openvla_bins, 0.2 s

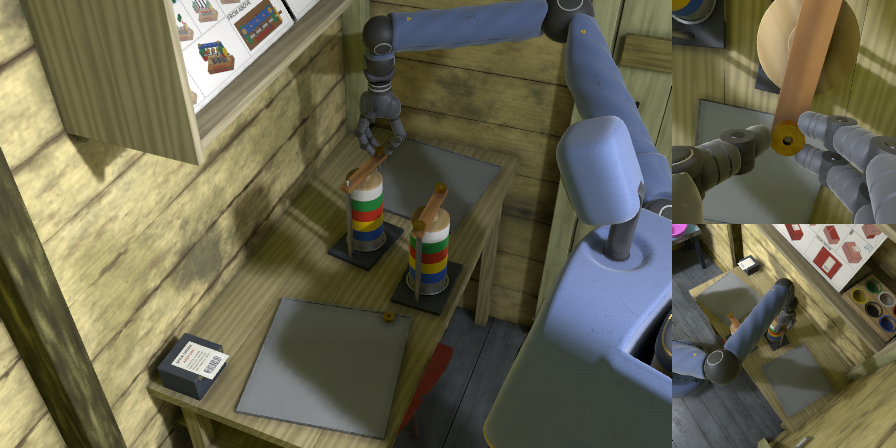R 121 -209 1991, 5 75 65, -91 -23 34, 19, tips 0 -21 176, 15 21 178, -15 21 178. Base. Camera 1432, -5 -76 -65

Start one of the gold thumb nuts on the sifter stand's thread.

127 128 128 132 182 174 8 128 128 128 128 128 127 128 127 127 128 128 128
